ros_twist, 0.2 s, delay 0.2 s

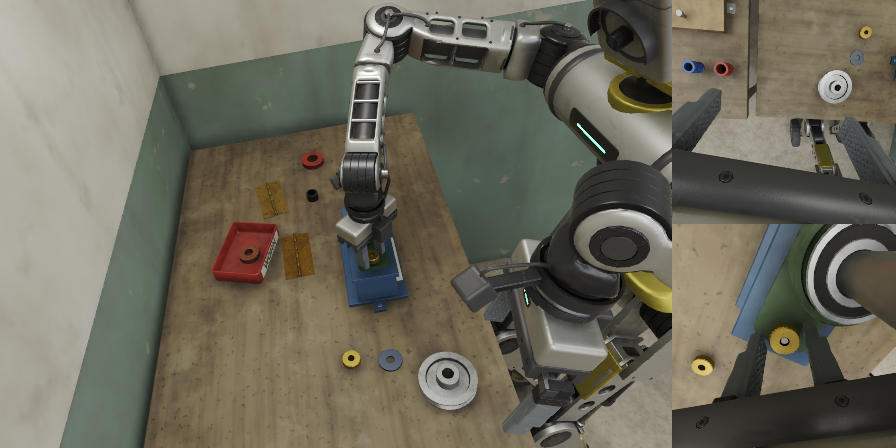R 440 -99 895, 0 -3 -100, -82 -57 2, 35. L 387 310 1168, 27 -7 -96, -26 -96 0, 110. Base. Camera 542 541 1648, -5 -70 -71, -97 21 -14

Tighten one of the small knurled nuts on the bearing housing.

right_twist: {linear: {x: 0.000, y: 0.000, z: 0.000}, angular: {x: 0.02, y: 0.06, z: 2.12}}
right_gripper: {position: 0.035}
left_twist: {linear: {x: 0.000, y: 0.000, z: 0.000}, angular: {x: 0.00, y: 0.00, z: 0.00}}
left_gripper: {position: 0.110}
cmd_vel: {linear: {x: 0.000, y: 0.000}, angular: {z: 0.00}}
